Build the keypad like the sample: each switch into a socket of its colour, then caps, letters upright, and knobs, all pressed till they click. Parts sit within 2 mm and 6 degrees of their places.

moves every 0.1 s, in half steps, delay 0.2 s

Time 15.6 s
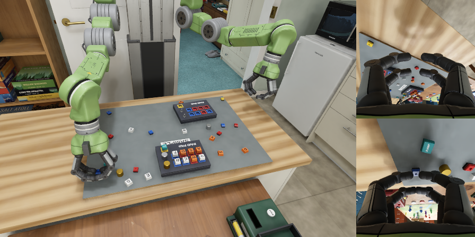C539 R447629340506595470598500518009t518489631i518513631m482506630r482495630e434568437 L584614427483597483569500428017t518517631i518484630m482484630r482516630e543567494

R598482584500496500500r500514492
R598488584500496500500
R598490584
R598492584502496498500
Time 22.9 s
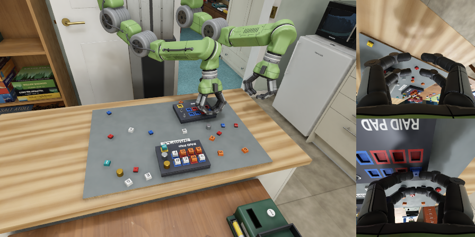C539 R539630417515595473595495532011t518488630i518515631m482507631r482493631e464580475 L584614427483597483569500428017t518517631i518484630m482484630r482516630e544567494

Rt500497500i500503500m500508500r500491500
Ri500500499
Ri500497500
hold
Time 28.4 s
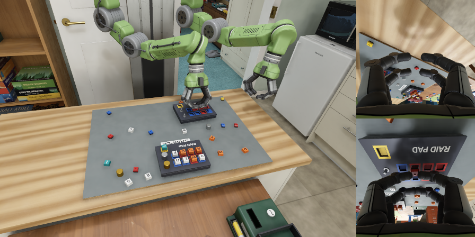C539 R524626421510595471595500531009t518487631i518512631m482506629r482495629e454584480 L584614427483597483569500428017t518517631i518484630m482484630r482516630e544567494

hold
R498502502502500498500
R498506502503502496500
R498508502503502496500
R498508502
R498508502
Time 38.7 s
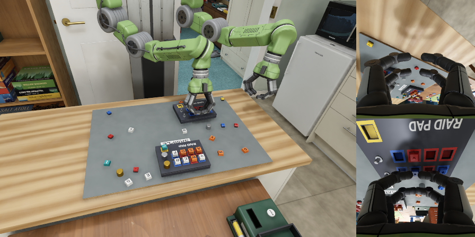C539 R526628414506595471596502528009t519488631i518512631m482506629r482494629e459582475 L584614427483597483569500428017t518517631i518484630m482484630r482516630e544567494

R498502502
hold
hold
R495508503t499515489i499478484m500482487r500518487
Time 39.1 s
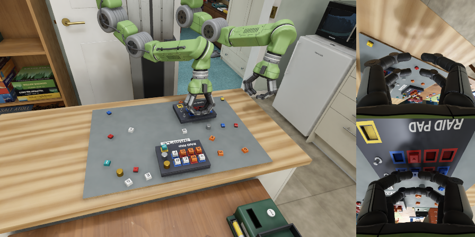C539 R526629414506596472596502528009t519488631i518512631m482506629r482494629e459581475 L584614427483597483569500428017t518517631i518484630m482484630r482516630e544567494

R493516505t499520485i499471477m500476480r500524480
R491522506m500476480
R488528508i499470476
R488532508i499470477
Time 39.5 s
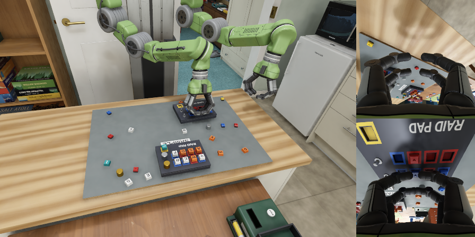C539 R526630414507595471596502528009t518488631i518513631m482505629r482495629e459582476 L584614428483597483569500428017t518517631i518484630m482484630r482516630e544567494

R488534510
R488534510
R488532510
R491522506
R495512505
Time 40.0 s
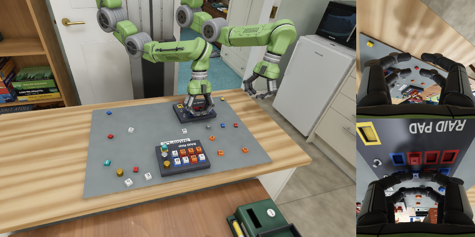C539 R526630414507595471596501528009t518488630i518513630m482505629r482495629e459582476 L584614427483597483569500428017t518517631i518484630m482484630r482516630e544567494

R498504502
R500498502
R500498500
R498498500
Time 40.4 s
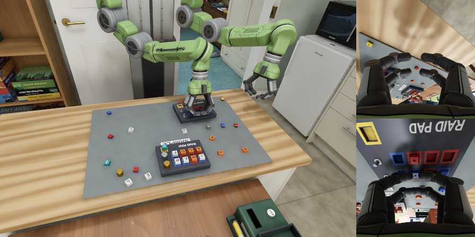C539 R526630414506596472596502528009t518488631i518513631m482505629r482495629e459582475 L584614427483597483569500428017t518517631i518484630m482484630r482516630e544567494

hold
hold
Rt501511493i500483490m500486491r500513491
Rt500501500i500499500m500499500r500501500
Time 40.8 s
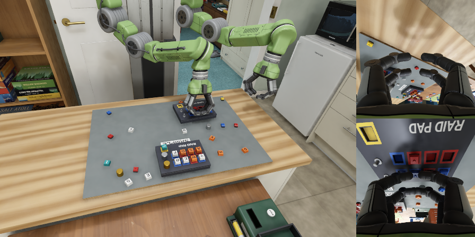C539 R526630414506596472596502528009t518488631i518513631m482505629r482495629e459582475 L584614427483597483569500428017t518517631i518484630m482484630r482516630e544567494

Rt500499500i500501500m500501500r500499500
Rt500498500i500502500m500501500r500499500
Rt500497500i500503500m500501499r500499499
Rt500496500i500504500m500502499r500498499
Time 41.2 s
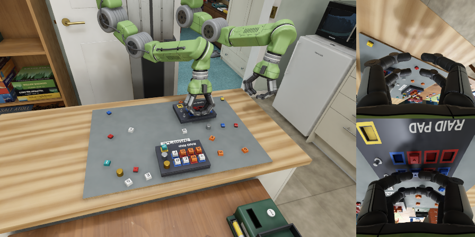C539 R526629414506596472596502528010t518487631i518513631m482507630r482493630e459582475 L584614427483597483569500428017t518517631i518484630m482484630r482516630e544567494

Rt500496499i500504499m500508500r500492500
Rt500498499i500502499m500508501r500492501
hold
Rm500504501
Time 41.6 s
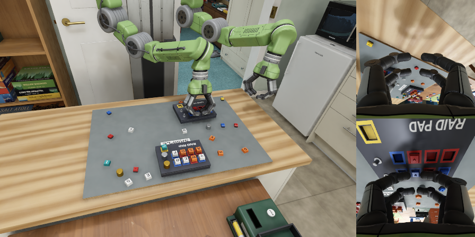C539 R526630414506596472596502528018t518483630i518517631m482513630r482487629e459582475 L584614427483597483569500428017t518517631i518484630m482484630r482516630e544567494

Ri500499500r500498501
R498498502
R500490502
R500476502
R511470514500486500500
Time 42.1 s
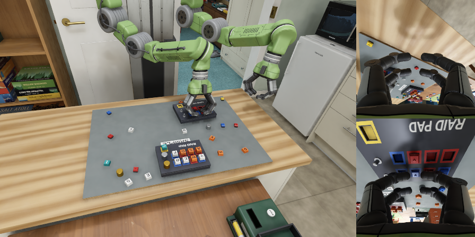C539 R526629414506596472596502528018t518483630i518516631m482516630r482484630e459582475 L584614427483597483569500428017t518517631i518484630m482484630r482516630e544567494

R532472535500464498500
R551480553498444498500
R565490566498432498500
R571496573500426498500
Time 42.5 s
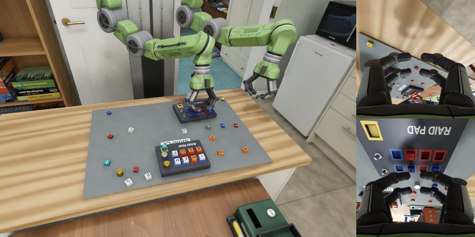C539 R531624419511596473590502544018t518483630i518516631m482516630r482484630e460580477 L584614427483597483569500428017t518517631i518484630m482484630r482516630e544567494

R571500575500424498500
R565506574500426498500
R560508571502430498500
R555510564502436498500
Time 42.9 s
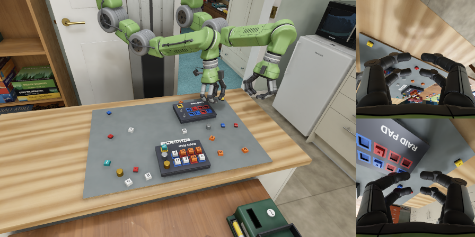C539 R548624436526595484548502588018t518483630i518516631m482516630r482484630e464579480 L584614427483597483569500428017t518517631i518484630m482484630r482516630e544567494

R550512559503442496500
R541518551503450496500
R532522543500458498500
R519524528500472498500
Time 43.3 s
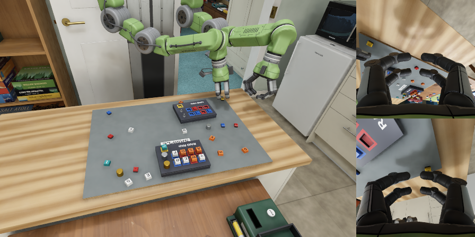C539 R559626448530595497510500600017t518483630i518516631m482516630r482484630e470577480 L584614427483597483569500428017t518517631i518484630m482484630r482516630e544567494

R508526514500488498500
R501524506500496498500
R498516502
R498508502500500500500
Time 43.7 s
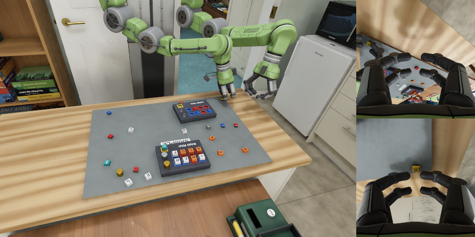C539 R563632453531595502492500600017t518483630i518516631m482516630r482484630e472578480 L584614427483597483569500428017t518517631i518484630m482484630r482516630e543567494

R498502502
hold
hold
hold
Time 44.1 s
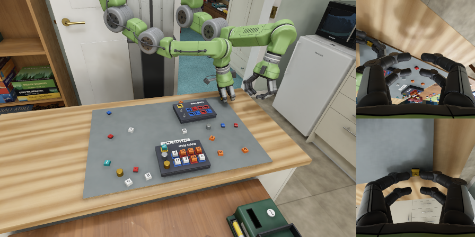C539 R563634453531595502492500600017t518483630i518516631m482516630r482484630e472578480 L584614427483597483569500428017t518517631i518484630m482484630r482516630e543567494

hold
R498498502500502500500t500505500i500495500m500495500r500505500
R498498502500504500500
Rt500505500i500495500m500495500r500505500
Rt500503500i500495500m500495500r500505500
Rt501498500i500499500m500495500r500505500
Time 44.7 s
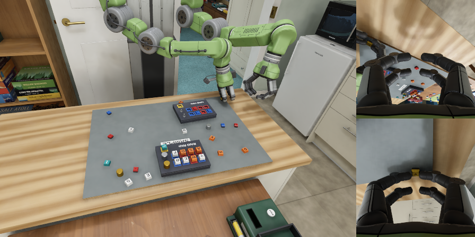C539 R563634453531595502494500600010t518487630i518513631m482513631r482487631e472578480 L584614427483597483569500428017t518517631i518484630m482484630r482516630e543567494

Ri500500499m500495500r500505500
Rm500495500r500505500
R498500502t500503499i500496498m500498498r500502498
Rt500507497i500490495m500493495r500507495
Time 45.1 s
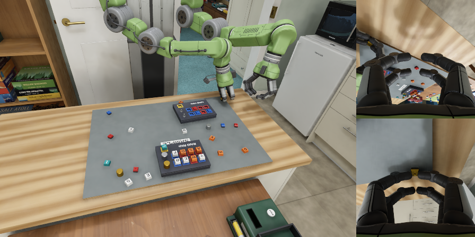C539 R563634453531595502494500600010t519486630i518512631m482507631r482493631e472578481 L584614427483597483569500428017t518517631i518484630m482484630r482516630e544567494

R498496502t500503500i500500501m500497499r500503499
R496488501t500503499i500496498m500496499r500505499
R494478499500504500500t500506496i500490494m500491495r500509495
R476470489500516500500t500509494i500485490m500487491r500513491
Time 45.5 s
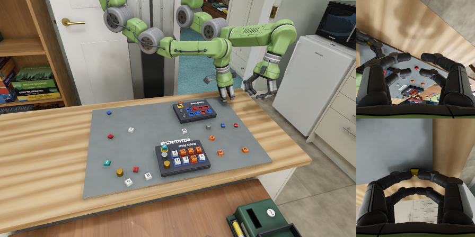C539 R563633453531595502494500600009t519487631i518512631m482506630r482494630e472578481 L584614427483597483569500428017t518517631i518484630m482484630r482516630e544567494

R454464477500532500500i500486491
R426468463500552500500i500485491m500486492r500513492
R405472453500566500500
R394478447500574500500
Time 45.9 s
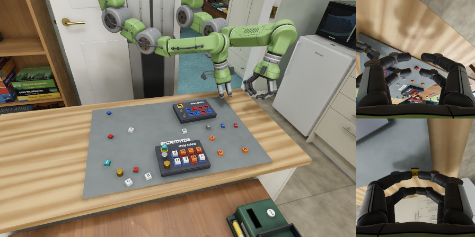C539 R556627450531595497511500599009t519487631i518512631m482506630r482495630e465580482 L584614427483597483569500428017t518517631i518484630m482484630r482516630e544567494

R392484446500576502500
R396490449500572502500e447508512 Le502502498
R401494452500568502500
R410498458500562502500
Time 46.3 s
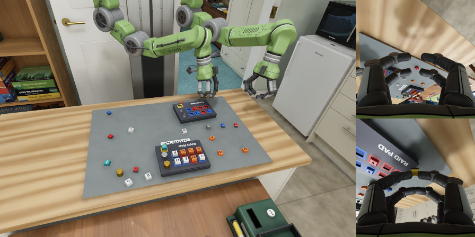C539 R534623438525595482560499580009t519487631i518512631m482506631r482494631e451584485 L584614427483597483569500428017t518517631i518484630m482484630r482516630e544568494

R419500464500554502500
R430502470500546502500
R443506477500538502500
R458512484500526502500
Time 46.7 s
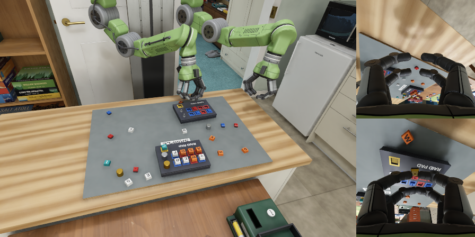C539 R516622429515595473588499548009t519487631i518512631m482506631r482494631e444586486 L584614427483597483569500428017t518517631i518484630m482484630r482516630e544568494

R471514490498518502500
R485512495
R494510499
R498506502500500500500
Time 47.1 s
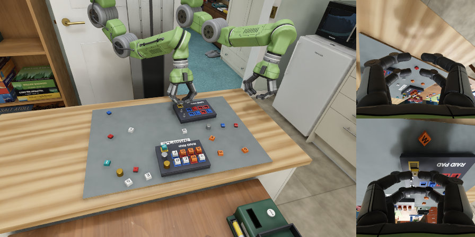C539 R508625425510595470595500531009t519487631i518512631m482506631r482494631e441587487 L584614427483597483569500428017t518517631i518484630m482484630r482516630e544568494

hold
hold
hold
hold
